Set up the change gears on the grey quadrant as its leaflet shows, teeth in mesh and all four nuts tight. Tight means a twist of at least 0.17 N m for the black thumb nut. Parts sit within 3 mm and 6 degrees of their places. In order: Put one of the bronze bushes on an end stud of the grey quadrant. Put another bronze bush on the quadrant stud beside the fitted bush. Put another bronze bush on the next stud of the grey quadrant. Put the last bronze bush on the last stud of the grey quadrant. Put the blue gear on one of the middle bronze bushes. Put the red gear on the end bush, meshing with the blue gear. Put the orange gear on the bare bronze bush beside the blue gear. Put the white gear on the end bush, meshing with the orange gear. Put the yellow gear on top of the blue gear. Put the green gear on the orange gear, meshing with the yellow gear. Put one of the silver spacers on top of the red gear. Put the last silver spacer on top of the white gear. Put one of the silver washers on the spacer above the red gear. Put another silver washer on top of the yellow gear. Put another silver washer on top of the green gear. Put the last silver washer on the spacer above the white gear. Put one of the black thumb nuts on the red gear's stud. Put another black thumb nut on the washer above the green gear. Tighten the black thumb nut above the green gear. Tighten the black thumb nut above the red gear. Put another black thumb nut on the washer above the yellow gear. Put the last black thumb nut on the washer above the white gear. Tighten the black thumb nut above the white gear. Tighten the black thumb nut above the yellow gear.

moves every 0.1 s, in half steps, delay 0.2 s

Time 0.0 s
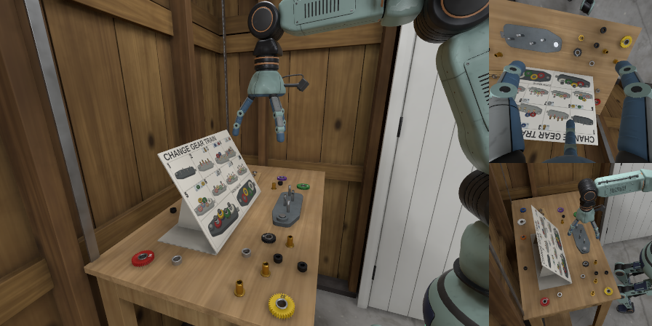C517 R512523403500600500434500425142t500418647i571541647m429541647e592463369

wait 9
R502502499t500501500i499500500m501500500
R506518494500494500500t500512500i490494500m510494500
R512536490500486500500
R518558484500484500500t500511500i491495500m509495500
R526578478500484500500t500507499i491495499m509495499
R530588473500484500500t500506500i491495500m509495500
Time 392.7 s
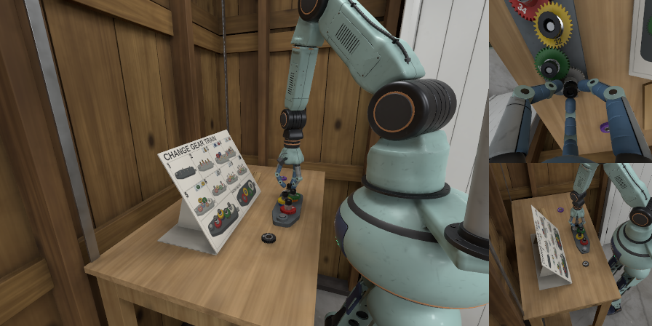C517 R541584459500600500442500581028t500478646i519511647m481511646e551440430

R500500500499396498500
R500500500500396500500
R500500500500396500500
R500500500500396500500
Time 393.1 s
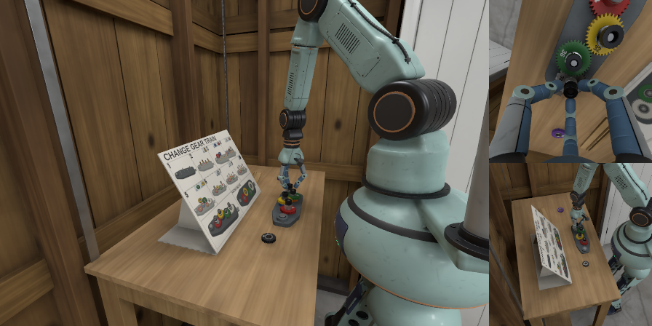C517 R541584459500600500401500516028t500478646i519511647m481511646e551440430

R500500500500396500500
R500500500500396500500
R500500500500396500500
R500500500500396500500
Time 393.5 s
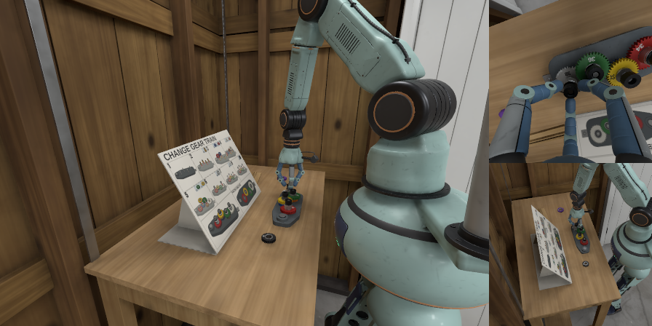C517 R541584459500600500418500442028t500478646i519511647m481511646e551440430

R500500500502396499500
R500500500502398499500
R500500500500424500500
R500500500500464500500
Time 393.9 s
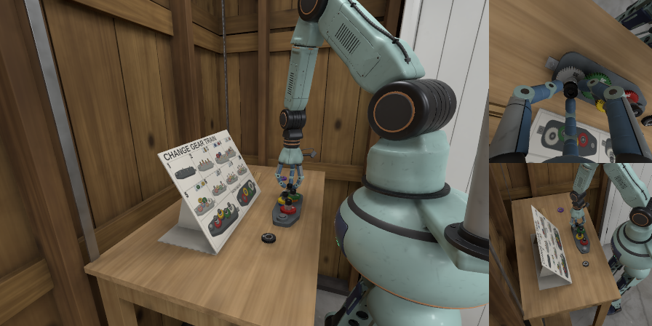C517 R541584459500600500482500402028t500478646i519511647m481511646e551440430

hold
hold
Rt500504501i495497500m503498501
hold
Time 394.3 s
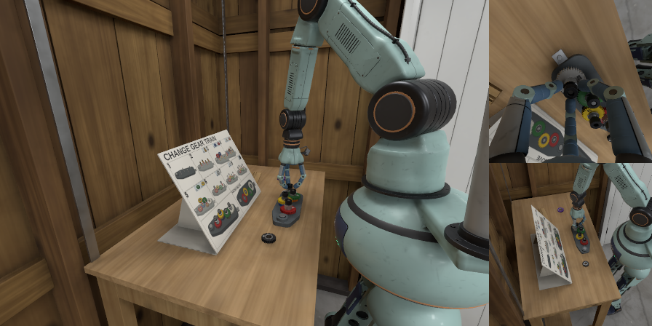C517 R541584459500600500508500400028t500478646i519511647m481511646e551440430

Rt500504500m504498500
Rt500506500i499499500m505497500
Rt500506499m505497499
Rt500502499i496498498m504498498
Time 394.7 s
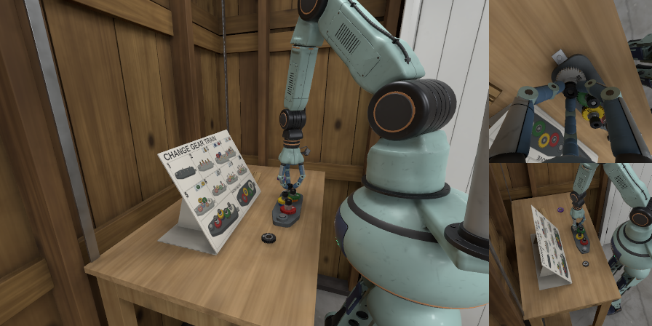C517 R541584459500600500508500400020t500483647i516509647m484509647e551440430

Rt500505496i490494495m508495495
Rt500507496i487493494m511494494
R500500500500510500500i488493494
R500500500500550500500i489494495m510495495
R500500500500592500500i490494495
R500500500500610500500t500508497i489495495
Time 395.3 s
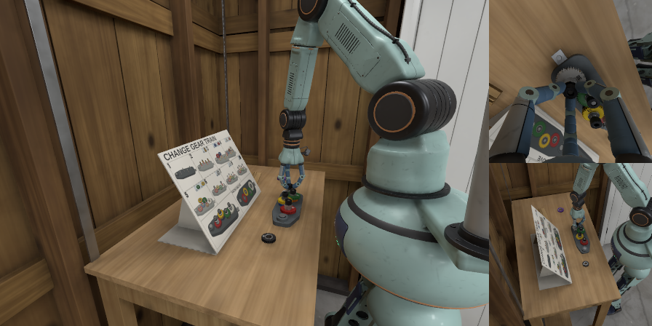C517 R541584459500600500500500400018t500483646i515508647m485509647e551440430

R500500500500612500500t500509496i487494494m511493494
R500500500500610500500t500510495i485494492m512492493
R500500500500610500500i485493492m513491493
R500500500501612502500
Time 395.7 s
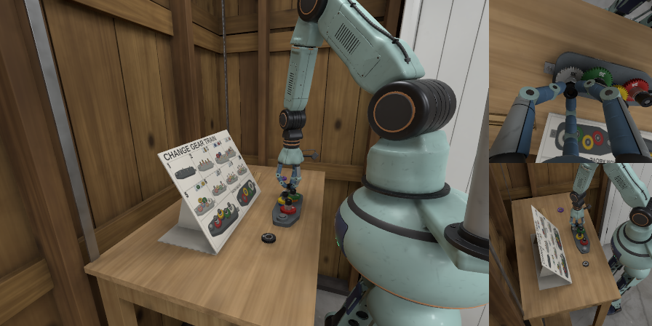C517 R541584459501600500436500424018t500483646i515508647m486509646e551440430

R500498500501610502500
R500498500500612500500
R500500500498612501500
R500500500500612500500
